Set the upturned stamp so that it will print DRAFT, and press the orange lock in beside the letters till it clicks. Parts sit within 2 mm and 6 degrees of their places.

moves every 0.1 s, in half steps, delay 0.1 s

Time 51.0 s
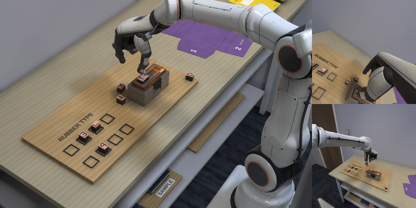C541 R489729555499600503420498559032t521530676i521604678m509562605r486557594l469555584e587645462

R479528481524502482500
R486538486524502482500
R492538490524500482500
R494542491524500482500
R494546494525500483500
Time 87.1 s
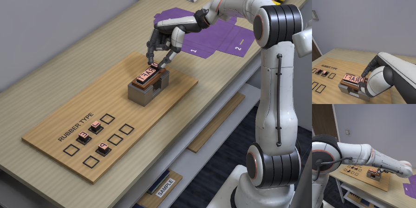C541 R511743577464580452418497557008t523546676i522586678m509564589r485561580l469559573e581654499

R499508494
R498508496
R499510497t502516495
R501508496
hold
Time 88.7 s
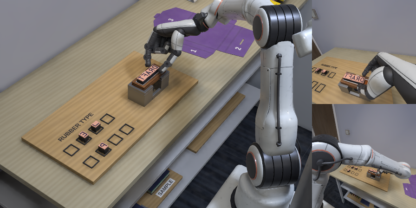C541 R510745576464580452418497557023t522537676i521597678m509564593r485560584l468558577e581654499

R501484498502508494500m500498509r500498507l501497506
R499480497503514488500t500499500i500499500m499501506r500499507l501499505
R494476498503520481500m499502505r500500503l501500503
R489476498503524478500m500500503r500500502l501500502
R484480499504526476500m500500503r500499501
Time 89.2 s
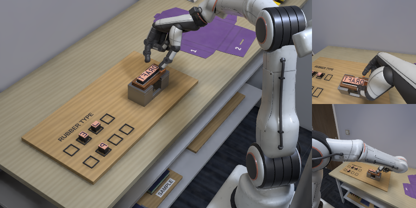C541 R509741577468585457425505566023t522536676i522598678m509562603r486558592l470555584e581651493

R481484499507526476500m500500502
R480490501507526476500
R479494503505526477500m500500501
R479496503504526476500
R479498503504526476500
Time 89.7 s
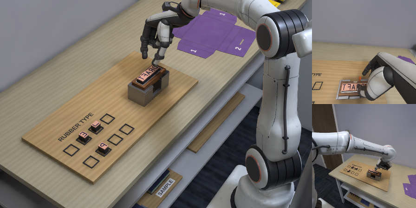C541 R504738578479592468450518584023t522536676i522598678m509562605r486557593l470555584e579648482

R479500503505524477500
R479500503507524476500
R479502503505526474500
R479504503504526476500
R482506502504526476500
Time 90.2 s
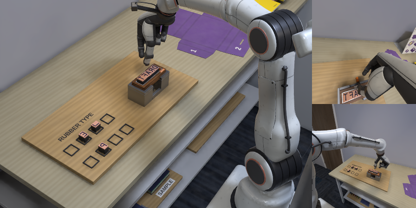C541 R499739580493597475477523594023t522536676i522598678m509562605r486557593l470555584e574649482

R482508502504526476500
R482508502504526476500
R482512502503526473500
R484514502503526473500
R486516503502526475500
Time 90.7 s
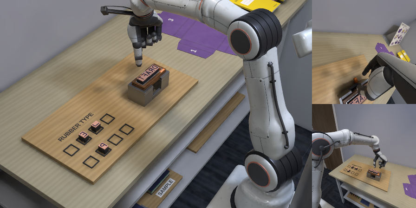C541 R495742581508597478504522597023t522536676i522598678m509562605r486557593l470555584e565652487

R489516502504526476500
R490518501502526475500
R491520499502526475500
R493522500502526475500
R496522499500526474500
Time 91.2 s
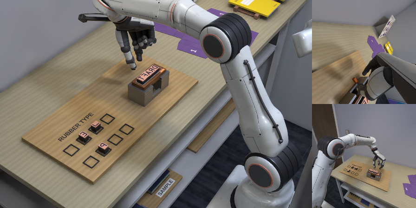C541 R492747582525594477535513593023t522536676i522598678m509562605r486557593l470555584e547664497

R497524501500526474500
R498526499502526475500
R498526499501526477500
R499524497500524478500
R499522497499518483500
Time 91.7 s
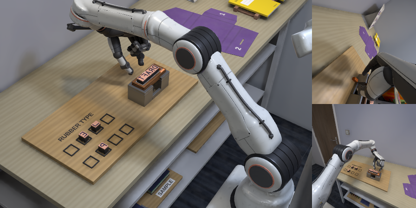C541 R492752582538588473558500582023t522536676i522598678m509562605r486557593l470555584e533681506

R501516498498510489500
R502508497497506493500
hold
hold
R503498499
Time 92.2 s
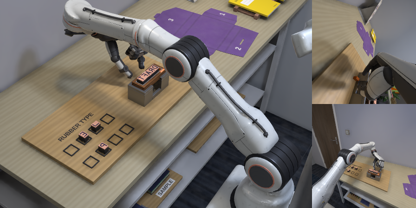C541 R492755581542586470562497578023t522536676i522598678m509562605r486557593l470555584e529687508

hold
hold
hold
hold
R503498499
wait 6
R506502499
R510506499
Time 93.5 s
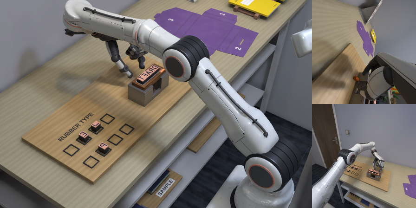C541 R492755581542586470562497578023t522536676i522598678m509562605r486557593l470555584e529687508

R518514502
R524524504
R519532503
R513532502
R507524500
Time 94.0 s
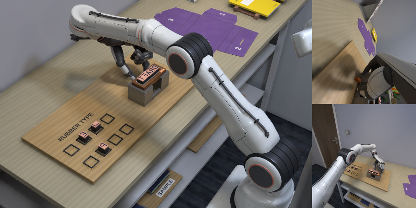C541 R497761582542585469562498578023t522536676i522598678m509562605r486557593l470555584e531685508

R503510499
R501502498
hold
hold
hold
R500500500t500503500i500496500
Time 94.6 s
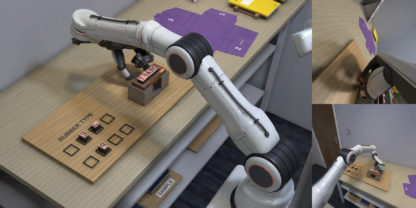C541 R497764582542585469562497578023t522536676i522598678m509562605r486557593l470555584e531685509

hold
R503500499i500496500
Rt500503501i500495500
hold
Rt500503500i500495500
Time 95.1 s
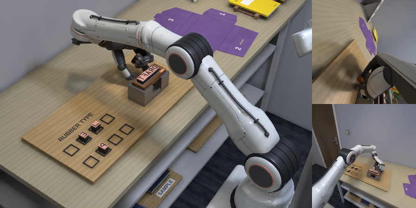C541 R497764582542585469562497578016t522539677i522592678m509562605r486557593l470555584e531685509

Rt500505500i500495500
Rt499505500i500495500
Ri500495500
Rt499505500i500495500
Rt500505500i500495500
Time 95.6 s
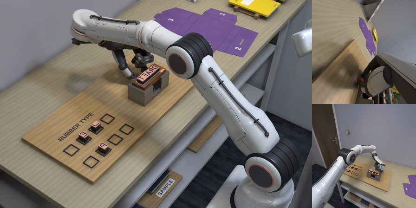C541 R497764582542585469562497578007t521545677i522585678m509562605r486557593l470555584e531685509

Rt500505500i500495500
Rt500505500i501494500
Rt500501499i500498499
Rt501508497i501492497m500500498r500500499l500501499
R501500498t501515495i502486495m500499495r500500496l501501496
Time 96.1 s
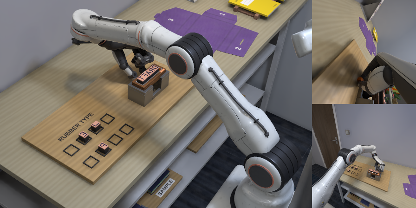C541 R497764582542586470562497578001t521549677i523580679m509562605r486557593l470555584e531685509

Rt502519494i503482493
Rm500500495r500500496l501501496
Rt502518494i503482493m500500495r500500496l501501496
Rr500501496
Rm500500496r500501496l500501497
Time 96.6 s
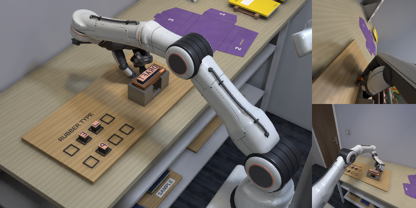C541 R497764582542585469562497578000t521551676i523579678m509562598r486557587l470557578e531685509

R501492498m500500496r500501496l500501497
R500486500
R492474504502498501500m500500496r500501496l500501497
R482468509500496500500
R466478518500492500500m500501497r500502498l500501498
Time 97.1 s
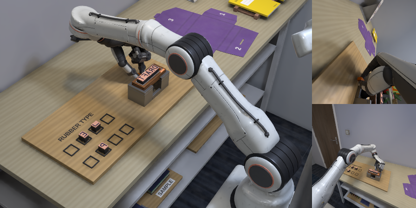C541 R496760583542586470561497579000t521551676i523579678m509562592r486558582l469558574e531685508

R455498525500488500500
R457518522500488500500m500502498r499502499
R471530514500490500500
R488524507
R496514502
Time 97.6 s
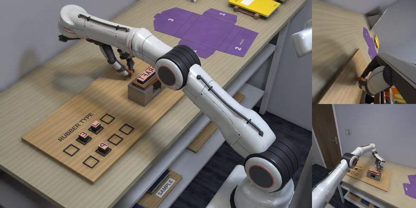C541 R486763589545585474554497584000t522551676i523579678m509564590r486560580l469559573e525697511

R500506500
hold
hold
hold
Rt501509497i502491497
R501500498t501500500i500499500
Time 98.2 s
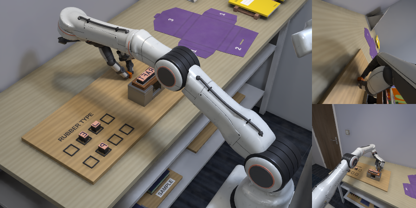C541 R486764589545586474554497584000t521551676i523579678m509565590r486560580l469559573e524698511

Rt500499500i500501500
Rt500499500i500502500
R503500499t500498500i500502500
Rt500498500i499503500
R503498499t500491500i498510500m500497504r500499502l501498503
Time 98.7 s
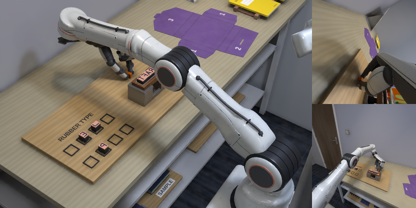C541 R486764589545586474554497584004t521548676i523582678m509564590r486560580l469559573e524698511

R503496499t500487500i498515500m500499505r500497509l501497505
R501490498t500490500i499513500m500498510l501497508
R501484498499498502500m499500507r500499505l501499507
R503484499498492506500m499500504r500500503l501499505
R506486499497486512500t500499500m500500503r500500503
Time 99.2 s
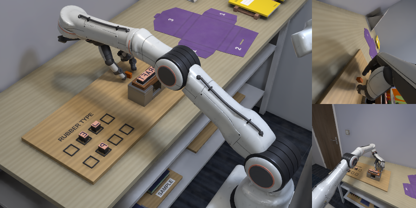C541 R486762589544586475552499586022t521536676i521598678m509562599r486557589l470556582e526695511

R506486499495480518500m500500503l500500502
R504486498496476524500r500500503l500500502
R504488498494474527500m500500503r500500503
R507488497494474527500m500500503
R507488500494474527500m500500503
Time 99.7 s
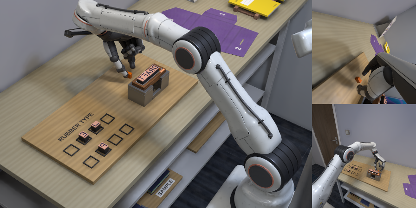C541 R486760589533592477533511594023t521536676i521598678m509562603r486557593l469555584e535678506

R506488499496474528500
R506488502496476528500
R506490502494474527500
R508490503494474527500
R509492501494474527500
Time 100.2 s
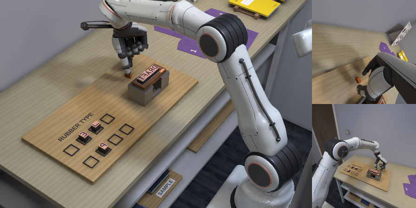C541 R486758589514596477502523597023t521536676i521598678m509561605r486557594l469555585e552662499

R508490503494474527500
R508492506494474527500
R508492506494474527500
R508494506495476526500
R508494506493476524500
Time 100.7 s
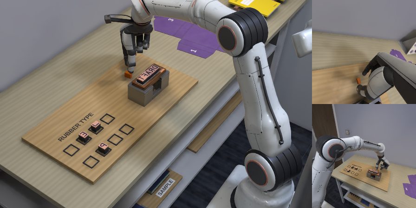C541 R487756590499596473475526593023t521536676i521598678m509561605r486557594l469555585e560658498

R510494507492474526500
R509496508494474527500
R509498508494476527500
R508498506492474526500
R507498507492474526500
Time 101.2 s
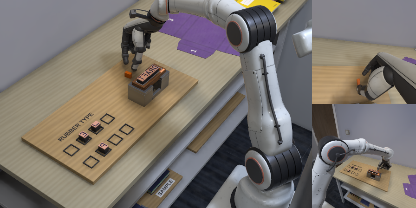C541 R488755592484592464445521581023t521536676i521598678m509561605r486557594l469555585e567659503

R508498510492474526500
R508500510492474526500
R509500508491474528500
R507500507491474528500
R506500509492476526500
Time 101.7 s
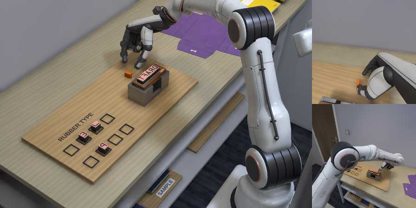C541 R489755594473584453423510563023t521536676i521598678m509561605r486557594l469555585e569666515

R505500511492476526500
R506500509495478523500
R506500506495482518500
R503498502495490511500
R503500499496494507500
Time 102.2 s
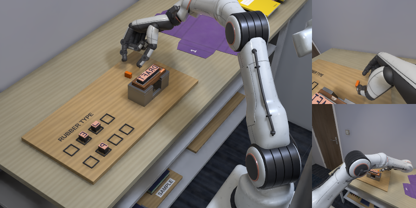C541 R490755596468577444412498548023t521536676i521598678m509561605r486557594l469555585e570676525

hold
R501498498
hold
hold
hold
hold
R499498497
hold
R499498497
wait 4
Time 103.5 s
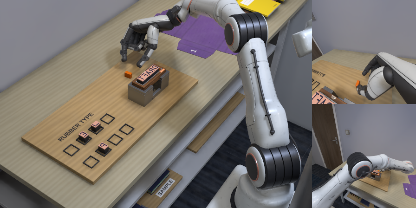C541 R490755596468575443412498547023t521536676i521598678m509561605r486557594l469555585e569677526

hold
R499500494
R496502488
R492508480
R489514473502498501500
R489524476
R492528483500498500500
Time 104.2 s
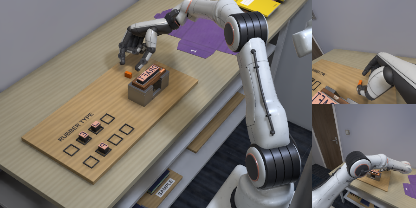C541 R488758592468576443411497546023t521536676i521598678m509561605r486557594l469555585e569675525

R497524491
R501514496
hold
hold
hold
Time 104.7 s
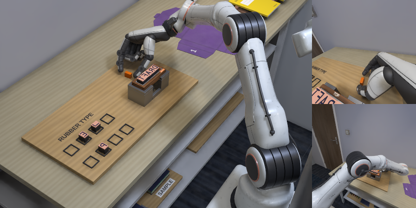C541 R487763590468576443411497546023t521536676i521598678m509561605r486557594l469555585e568676525

hold
R501500498t500502500i500497500
Rt500504500i500494500
Rt500504500
Rt500504500i500494500
Rt500503500i500494500
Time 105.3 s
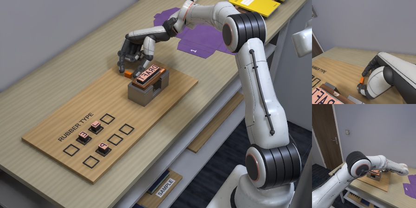C541 R487763590468576443411497546016t521540676i522592678m509561605r486557594l469555585e568676525

Rt500503500i500494500
Rt500503500i501494500
Rt500504500i501494500
Rt500499500i500498499
Rt501506498i501492497m500500499r500500498l501500499
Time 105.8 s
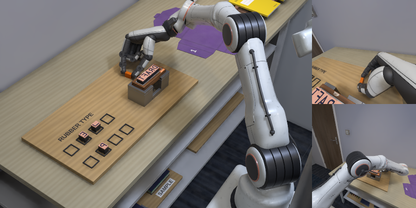C541 R487763590468576443411497546010t522543677i522586679m509562605r486557594l469555585e568676525

Rt501514496i502486495m500500495r500500496l501501496
R501494498t502520494i503483494r500500496
R501484498m500500495r500500496l501501496
R501462498m500500496r500500496l501501496
R502440497i502483494m500500496r500500496
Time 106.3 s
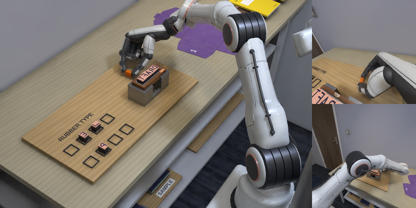C541 R487761590468576443411497546008t522544676i523584678m509562600r486557589l470556580e568676525

R511420495m500500496r500501496l500501497
R523412491500502500500m500500496r500501496l500501497
R547422483500506500500m500500496r500501496l500501497
R569440476500510500500m500500496r500501496l500501497
R585464473500512500500m500500496l500501497
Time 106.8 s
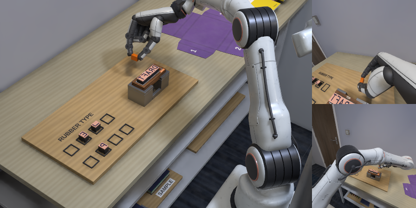C541 R494741588466576445413497549008t522544676i522584678m509562593r486558583l470558575e572667517

R588486469498510499500m500501497r499502498l500501498
R575508473498508499500
R554518480498504499500
R529522488m500501499r500502499
R511516495
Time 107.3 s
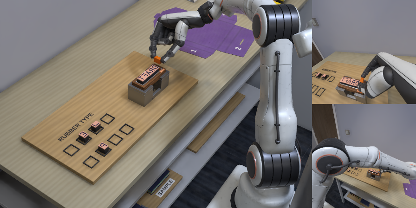C541 R513740582461576448418497557009t522544676i522584678m510564590r486560580l469559572e582657505

hold
hold
R498500499500500500500
hold
hold
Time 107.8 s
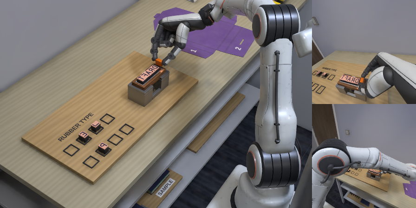C541 R513742582461576447417497556009t522544676i522584678m510564589r486561580l469559572e582658506

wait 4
R501500496500502500500
R498502492
R497504491500502500500
R496506492
R496506492
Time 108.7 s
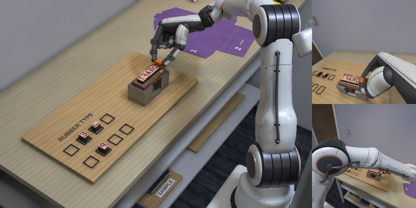C541 R513743581461576448418497558009t522544676i522584678m510564589r486561580l469559572e582657505

R499508494
R501508496
R501508498
R501506498
R501504498
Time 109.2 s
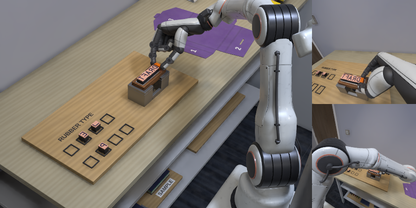C541 R512745580461576448418497558009t522544676i522584678m510564589r486561580l469559572e582657505

hold
hold
Rt501513497i502487496
R501498498t501504499i501496499
Rt500499500i500501500
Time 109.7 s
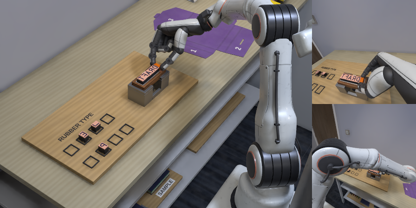C541 R512745580461576448418497558009t522544676i522585678m510564589r486561580l469559572e582657506

Rt500499500i500501500
Rt500498500i500501500
R499496497t500497500i500501500
Rt500493500i499507499m500499502r500499502l500499502
R501496498t500492500i499511499m499501505r500500505
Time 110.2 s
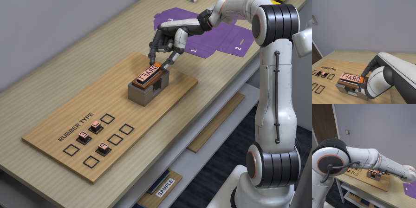C541 R512745580461576448418497558014t522541676i522587678m510564589r486561580l469559572e582657505

R501494498t500495501i499509500m499500507r500499506l501497507
R501490498t500499501m500496508r500495507l501499504
R501486496508502496500m500498509r500496506l501498507
R499484494517502489500t500501500i500499500m500501505r500498506l501499506
R498480492524502485500m500502505r500501505
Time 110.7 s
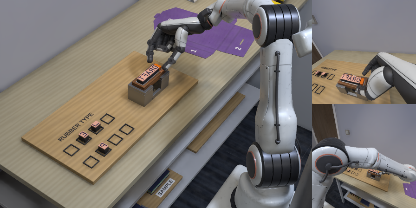C541 R512744580461577449419497558023t522535677i521598678m509561599r486556588l469557579e582656504

R501482491531502482500m500500503r500500503
R499480490534504482500m500500503r500500502l500500501
R499482490532504481500m500500502
R499484490532502481500
R501484491531502482500
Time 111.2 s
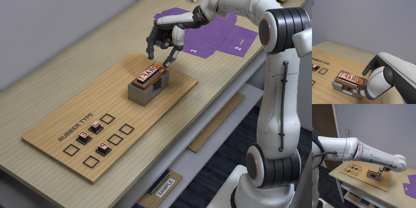C541 R513740580474593473420495559023t522536677i521598678m509562604r486557593l470556584e582649487

R501484491527502484500
R500486493520500487500
R501492496513500492500
R501496498508500496500
hold
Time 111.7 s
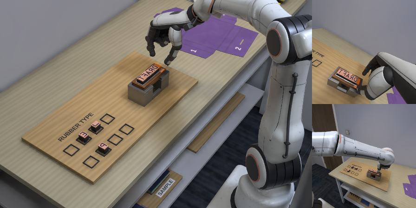C541 R514737579487599496420492559023t522536677i521598678m509562605r486557594l469556584e584646473

hold
Ri500501500
Rt521508500i500511501m499499506r500500502
Rt555533489i502553495m497513543r499500524l501497507
Rt571561468i508584478m494572573r494538569l496509540
Rt552581446i514586462m494636546r489612566l482559563
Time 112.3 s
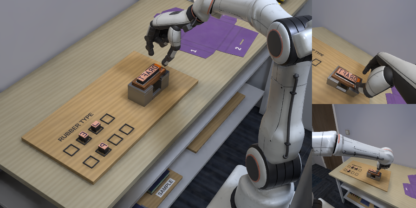C541 R514737579487599496420492559023t560553674i522630678m508565632r486555608l470554589e584646473

Rt504584436i512549471m500636500r490639523l467607536
R501498498t489553456i509521483m503582471r495606482l475607497
Rt484524481i504507492m503525482r500543476l491553484
Rt493501501i497489510m501499500r500512489l499514489
Rt495482514i487448534m499447525r501474516l501490507
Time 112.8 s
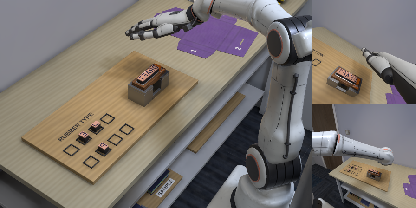C541 R514737579487599496419492559039t586644605i537700643m506710652r476697647l441666629e584646473

Rt485461519i487400539m500378508r505400519l509451518
Rt470444513i493387522m502366458r509363472l523401495
Rt454436494i499424503m504409433r509393435l525403453
Rt466456492i501465495r505456432l510442438
Rt479477493i500493498m501495484l507486462
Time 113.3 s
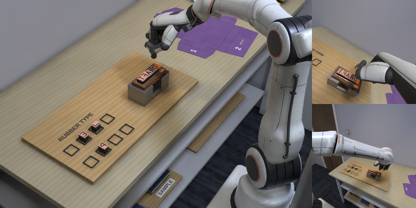C541 R514737579487599496419492559000t553589623i524581680m508567628r484562627l461568628e584646473

Rt494494497m500499492r500500489l505500490
Rt496496497i500494498m500500494l502501496
R499502497
R499508497i501494498
R499514497i501497499
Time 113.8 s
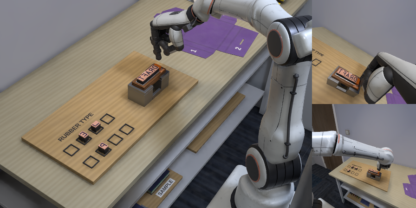C541 R513738579487599496420492559000t530563614i524569677m509562605r485557594l469555585e584646473

R499518497
R499520497i500498500
R499518497
R501512498i499500500
R500510500i500502501
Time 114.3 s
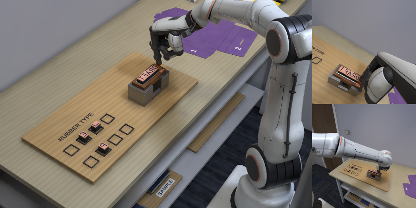C541 R513743579487599496419492559000t530563614i525566676m509562605r485557594l469555585e583646475

R503510499i500501500
R503514499i500501500
R501518498i499502501
R502522497
R504526498
